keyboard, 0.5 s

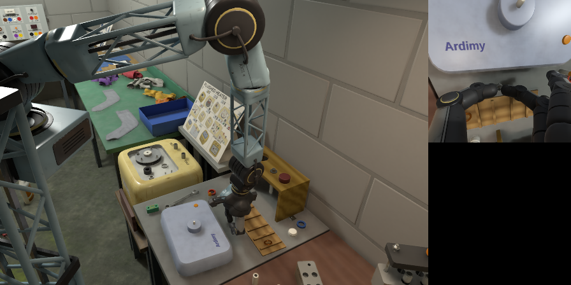R 64 826 802, -13 98 12, -28 -15 95, 5, tips 0 -16 158, 30 103 173, 0 13 160, -30 103 173. Camera 878, 0 52 85, 100 0 0

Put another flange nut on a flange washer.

> a62 r51 w95 q5 x5 index 0 -4 2
